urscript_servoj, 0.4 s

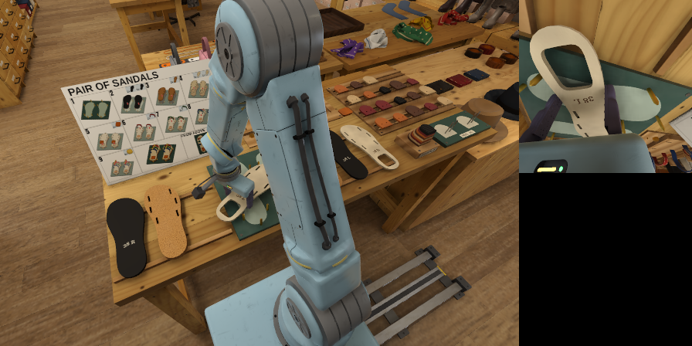R joints -4 25 3 131 -10 27 63, 430 47 30, 0 0 -100, 86 51 0, 66. Torso joints 514. Base. Camera 10 151 625, 58 -28 -77, -43 -90 0
servoj([-0.0783, 0.4422, 0.0570, 2.2898, -0.1722, 0.4726, 1.0992])
rq_move(20)
set_torso([0.514])
set_base([0.000, 0.000, 0.0000])

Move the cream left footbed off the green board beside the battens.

servoj([-0.0779, 0.3365, 0.1357, 2.3089, -0.2312, 0.5778, 0.9269])
rq_move(53)
